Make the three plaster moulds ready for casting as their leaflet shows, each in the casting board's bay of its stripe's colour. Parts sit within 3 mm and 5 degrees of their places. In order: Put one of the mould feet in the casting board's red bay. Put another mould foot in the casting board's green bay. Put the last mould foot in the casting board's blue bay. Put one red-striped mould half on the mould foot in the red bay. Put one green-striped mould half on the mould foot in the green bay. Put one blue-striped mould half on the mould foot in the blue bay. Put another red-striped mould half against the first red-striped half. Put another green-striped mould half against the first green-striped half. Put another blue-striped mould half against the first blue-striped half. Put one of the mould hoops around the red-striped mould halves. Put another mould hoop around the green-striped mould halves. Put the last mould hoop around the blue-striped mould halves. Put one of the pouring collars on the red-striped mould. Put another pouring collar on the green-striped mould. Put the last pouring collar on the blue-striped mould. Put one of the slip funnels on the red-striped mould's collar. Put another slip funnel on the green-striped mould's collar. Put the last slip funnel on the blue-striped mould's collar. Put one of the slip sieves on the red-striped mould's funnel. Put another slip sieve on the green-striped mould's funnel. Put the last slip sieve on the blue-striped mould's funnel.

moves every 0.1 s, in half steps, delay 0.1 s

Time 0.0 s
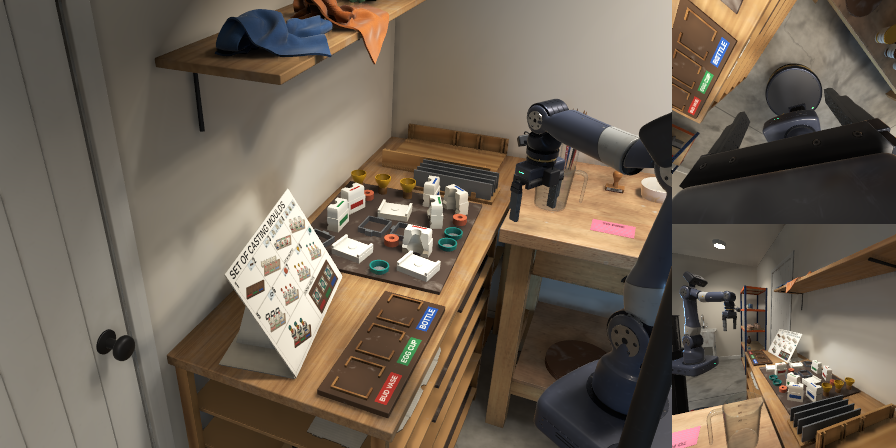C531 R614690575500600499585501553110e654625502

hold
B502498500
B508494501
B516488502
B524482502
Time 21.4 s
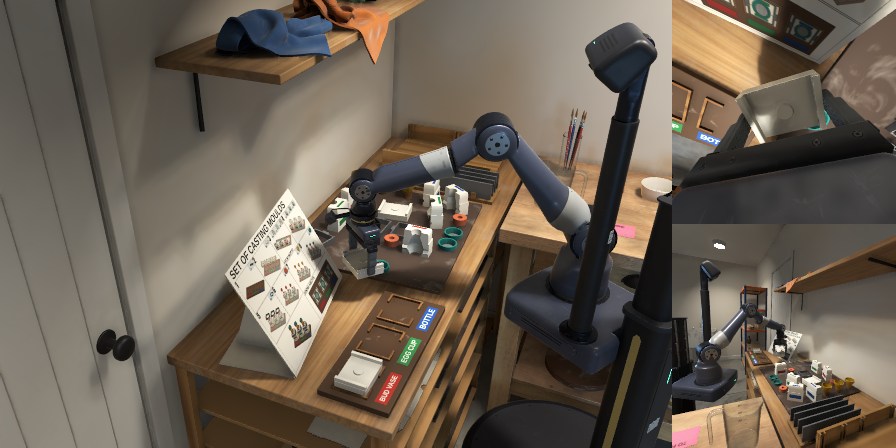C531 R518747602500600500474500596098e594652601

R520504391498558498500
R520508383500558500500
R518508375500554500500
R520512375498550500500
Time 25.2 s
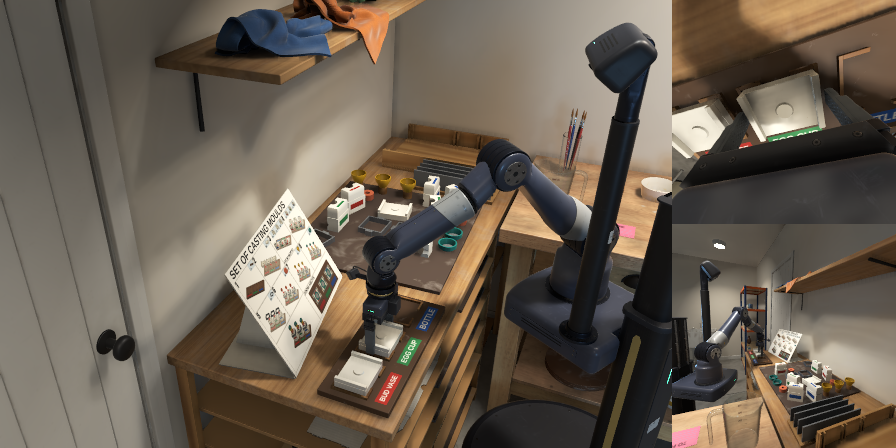C531 R525757552502600500542499591110e594657576

R505406525500504500500
R510404555500510500500
R513418587500516500500
R513444610500522500500
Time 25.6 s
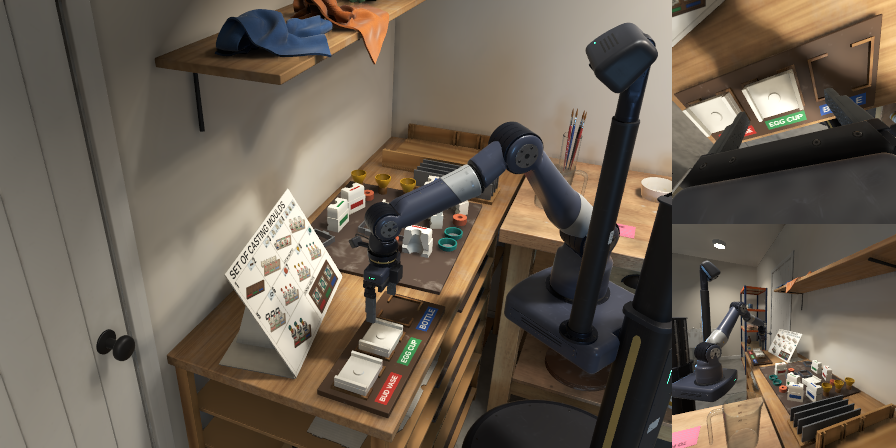C531 R527738563502600499548500588110e601647584

R516462621500526500500
R517478627502528500500
R517490627502530500500
R517498629500534500500
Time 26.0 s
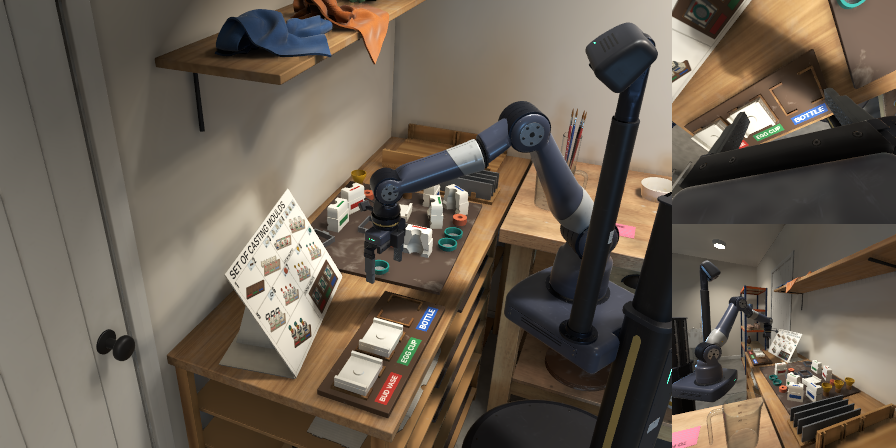C531 R530733590501600499565500576110e607642596

R517502627500536500500
R517506629502536500500
R517510629502538500500
R517510629502540502500
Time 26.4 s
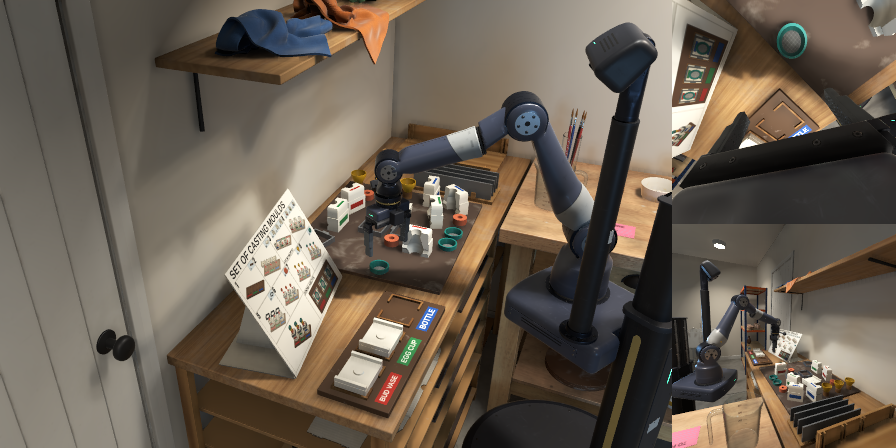C531 R534734618501600499584500555110e609640607

R517508627502540502500
R517508627500540500500
R519510627500540500500
R519510629502540502500
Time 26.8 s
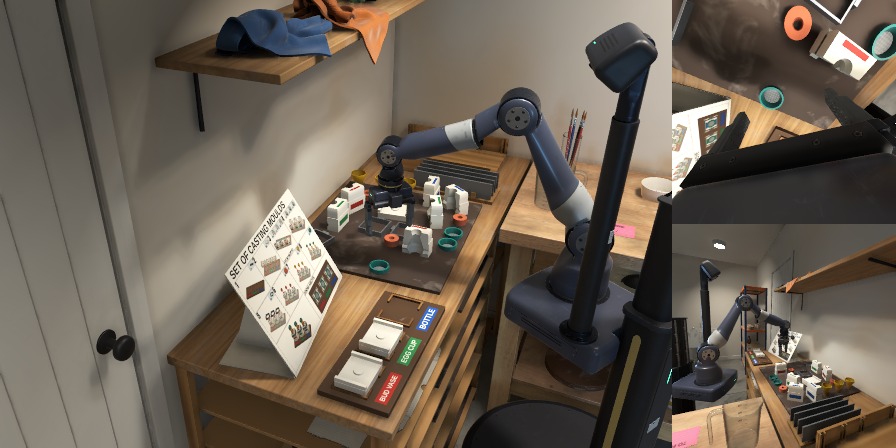C531 R537737646501600498596500527110e608643619

R517510627502538502500
R517510629502536500500
R519512627502534500500
R519512627502534500500
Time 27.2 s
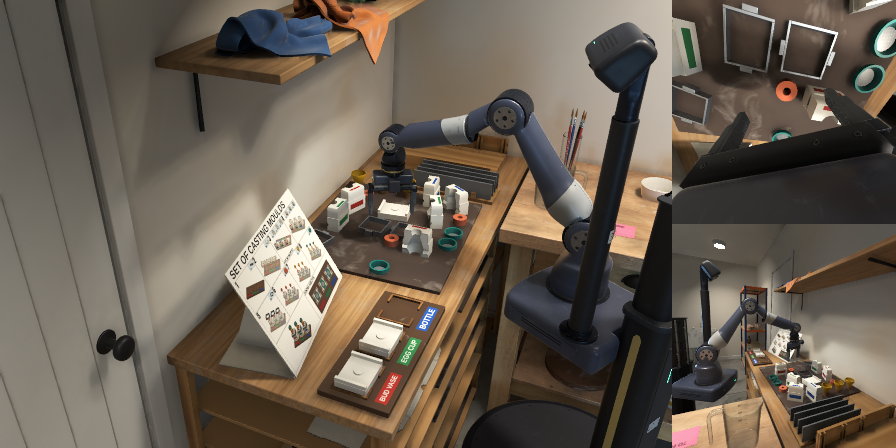C531 R541740677500600499600500496110e607649632

R519516627502532502500
R518522623502528502500
R517526617500526500500
R515532599500520500500
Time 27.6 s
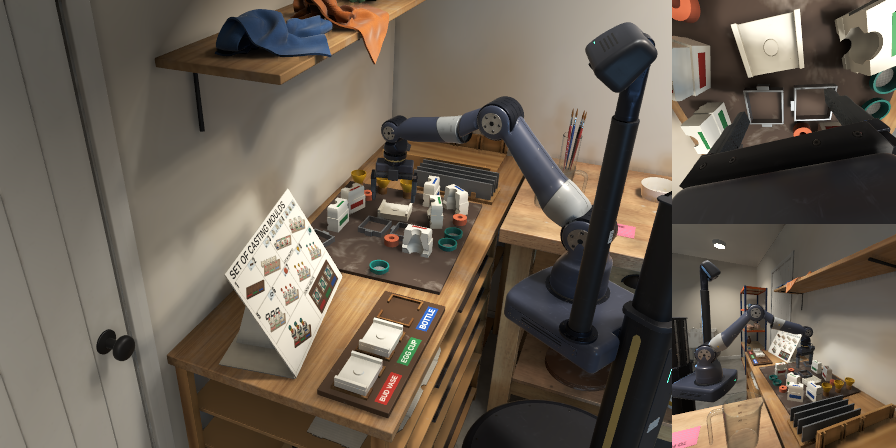C531 R544744700500600499597499477110e604660647

R512534577502514502500
R509532549502508502500
R505528525
R502516508
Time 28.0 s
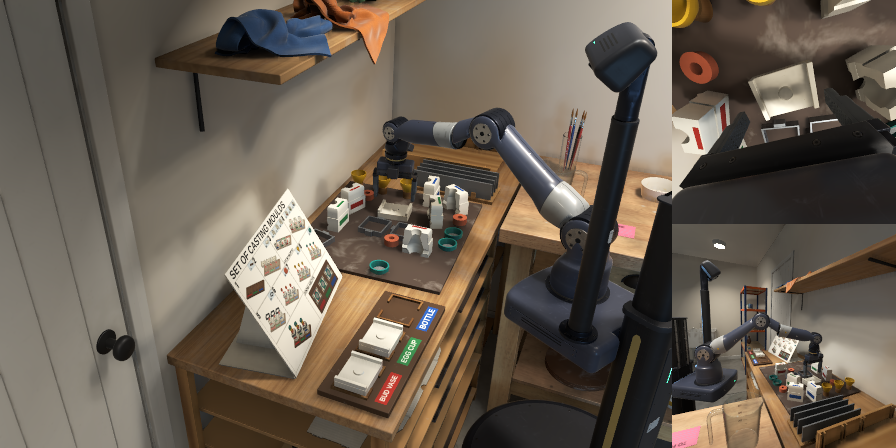C531 R546751712500600499596500471110e603669654

hold
hold
R502498500500502500500
hold
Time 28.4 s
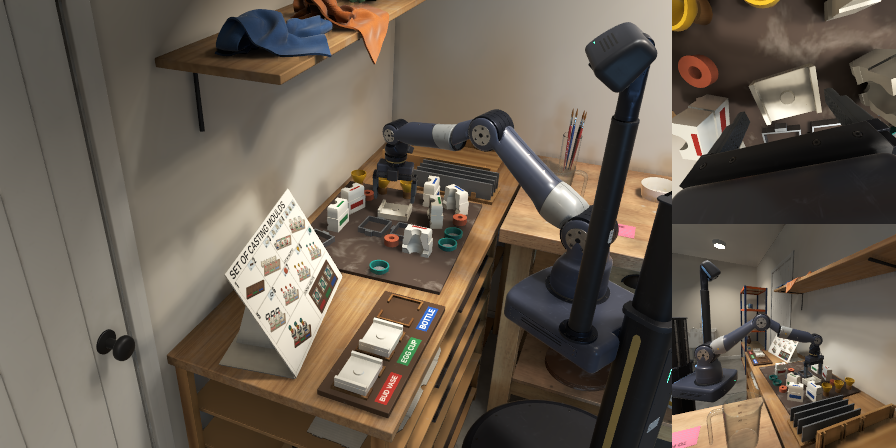C531 R546752712500600500595500470110e603670655

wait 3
R503498497
hold
hold
R502498498
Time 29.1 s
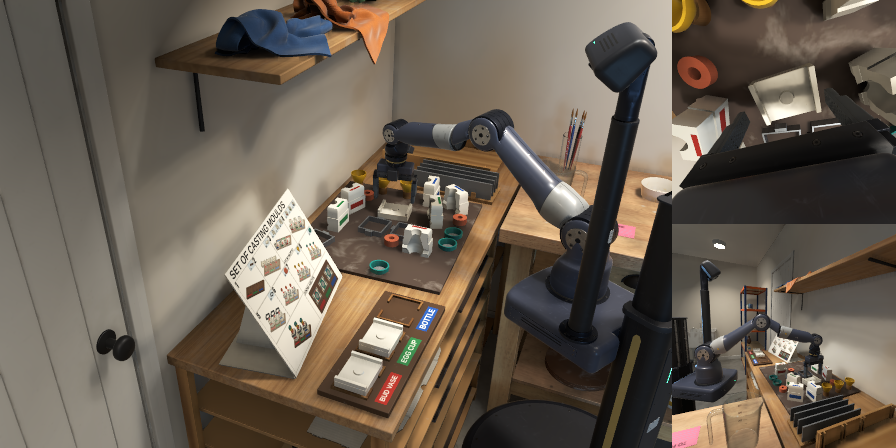C531 R546752712500600500595500470110e603669655

hold
hold
R508512498
R512528497500498500500
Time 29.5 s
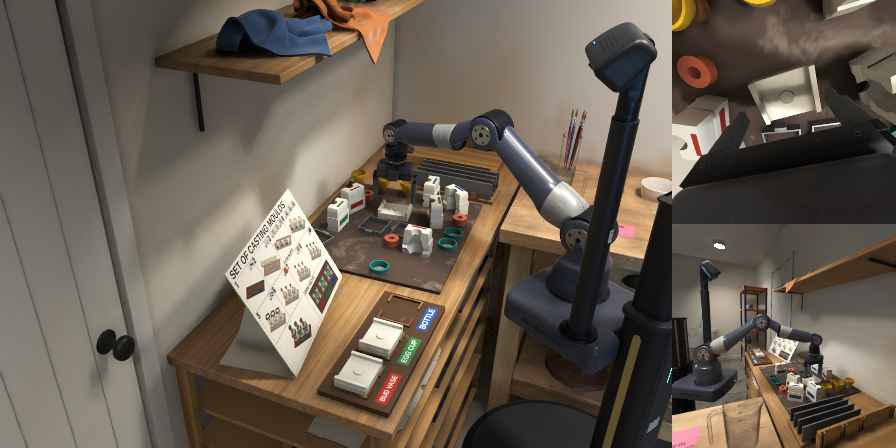C531 R546753712500600500595500470110e603669655

R510540498
R503544497
R502532498
R502514500
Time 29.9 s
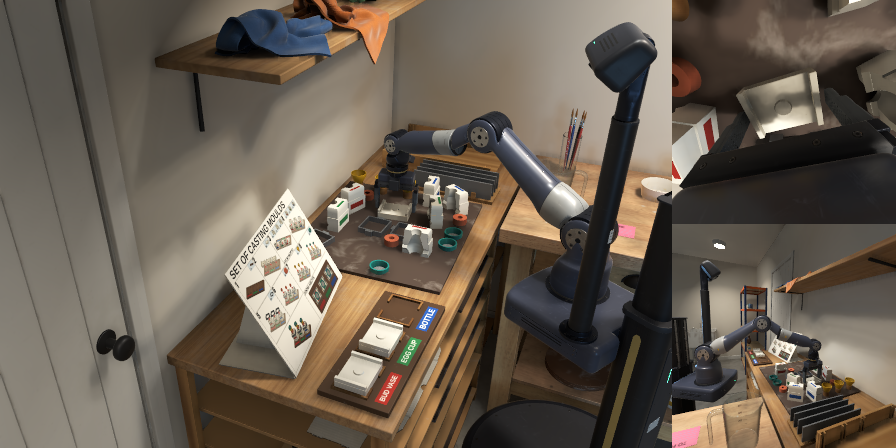C531 R547761712500600500596500471110e602672656

R504504499
hold
hold
hold
R502498500500500500460
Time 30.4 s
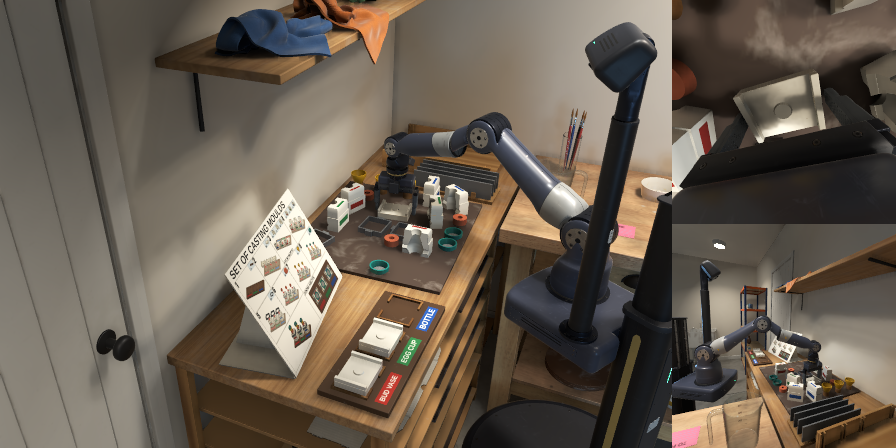C531 R547762711500600500596500471110e602672656

R502498500500500500460
R502498500500500500460
R502498500500500500460
R502498500500500500490
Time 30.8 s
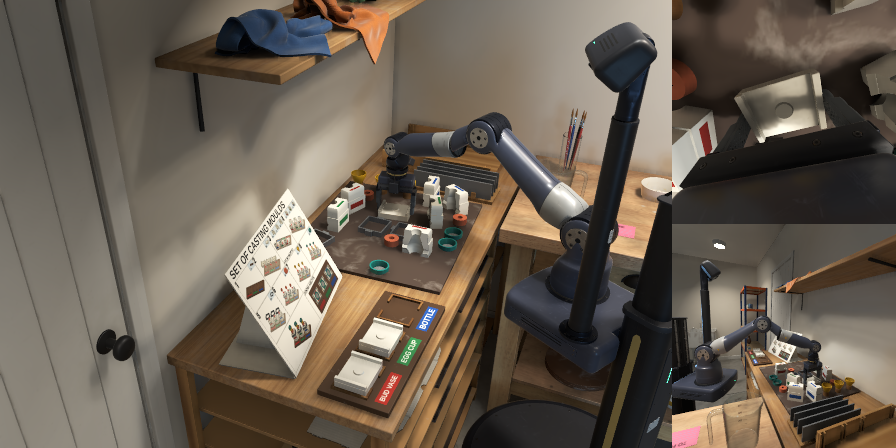C531 R547762712500600500596500471098e602672656

R502498500500500500490
R502498500500500500490
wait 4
R502478500
R502456498
R502424489
R501404477500496500500
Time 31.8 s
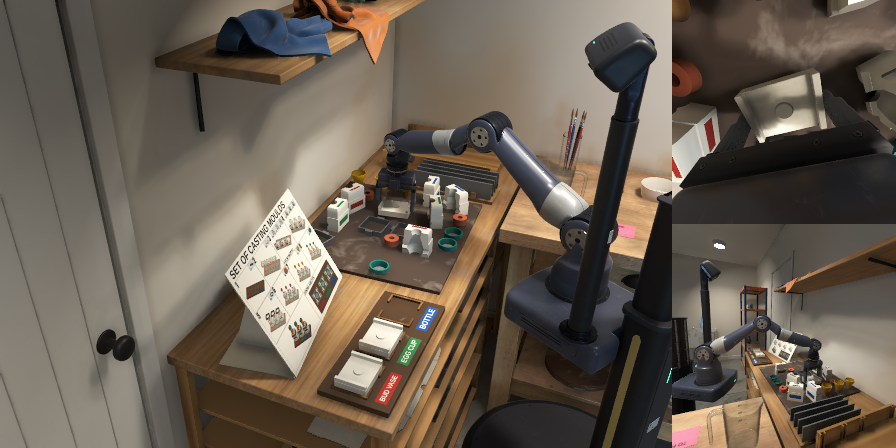C531 R547756711500600500596500471098e603668654

R499402447500488500500
R498416415500480500500
R497438388500472500500
R497458380500466500500
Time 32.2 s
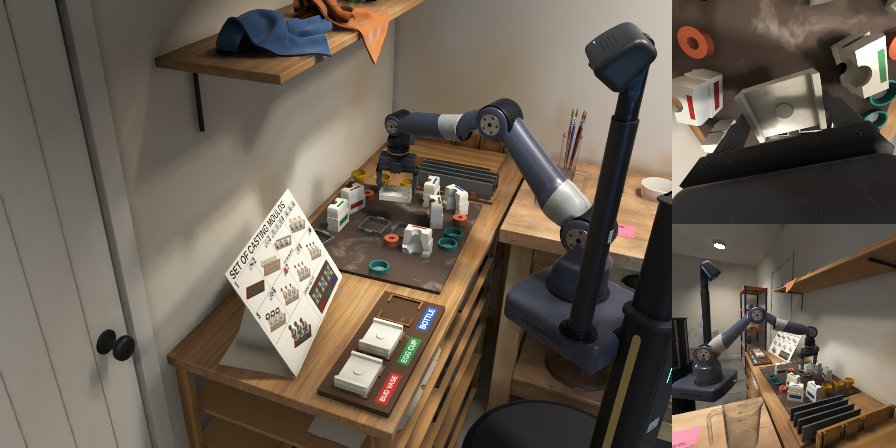C531 R546737697500600500598500481098e608653642

R496476376500462500500
R495486370498460500500
R495496370498458498500
R495500370500454498500
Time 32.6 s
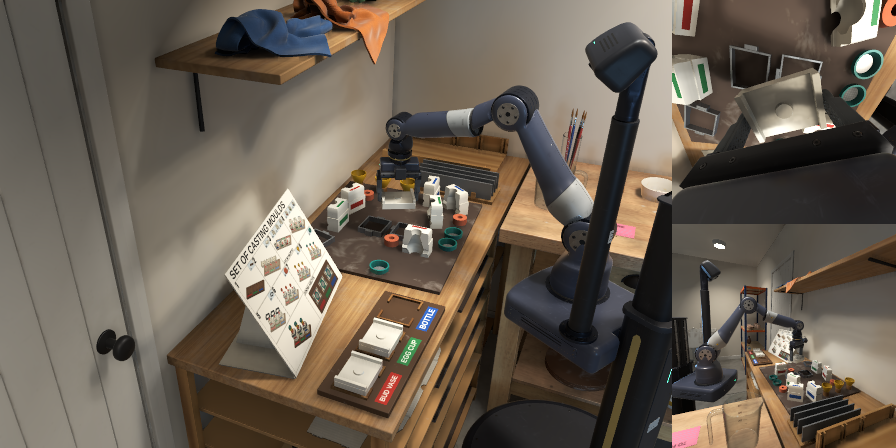C531 R545733670500600500599500510098e612643627

R495504370500450500500
R497506370498446500500
R497506370498446500500
R495506372500450500500
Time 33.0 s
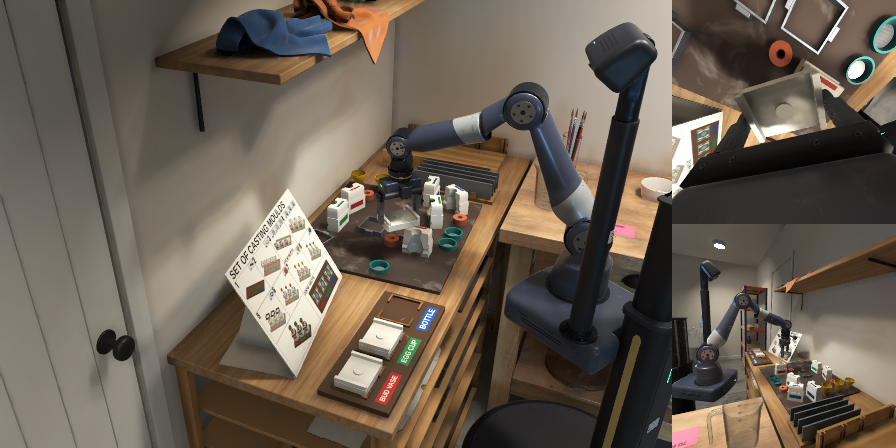C531 R543735642500600500588500547098e614638614

R495510372500454500500
R495514372498456500500
R496518374498458498500
R496522376498462498500
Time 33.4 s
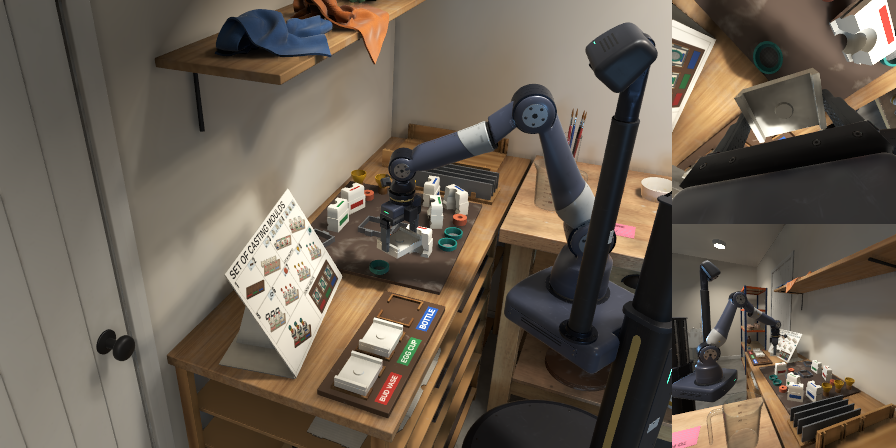C531 R542738614501600500567499574098e613637604

R495532380500466500500
R496540388500470500500
R497548409498478500500
R498552435498486500500
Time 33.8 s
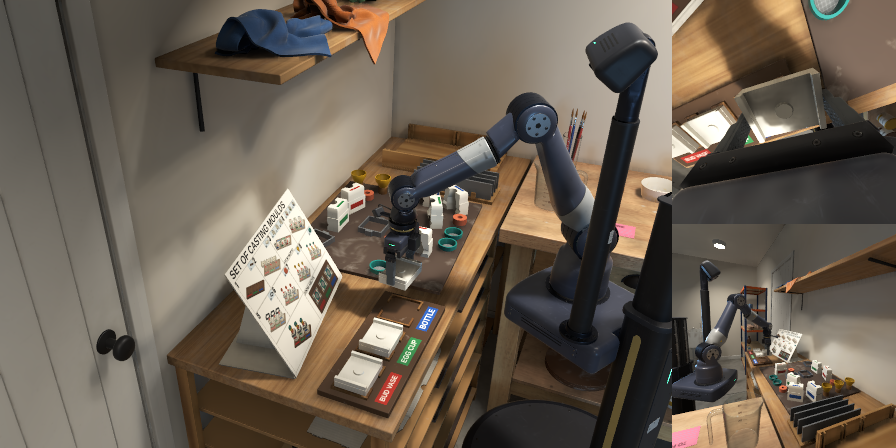C531 R540746589501600501547499588098e608641594

R498546464
R501536485498498500500
R502518498
hold
